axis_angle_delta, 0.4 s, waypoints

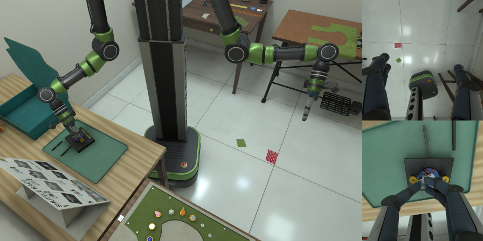R 374 -393 94, 1 1 -100, -51 -86 -1, 7, tips 0 -12 145, 12 11 147, -12 12 147. L 247 722 266, 7 15 -99, 89 -45 0, 126, tips 0 75 145, 12 -74 147, -12 -74 147. Base. Camera 1026 268 1022, -64 -10 -76, -13 99 -3

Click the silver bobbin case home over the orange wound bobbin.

right position: -1.2 -1.2 -0.1; rotation: -0.05 0.24 0.97 3.3; gripper: 0.0; thumb: 0.0 1.5 -0.6; index: 0.0 -1.2 -0.5; middle: 0.0 -1.2 -0.5
left position: 0.0 0.0 0.0; rotation: 0.76 -0.64 0.04 0.1
base: 0.0 0.0 0.0
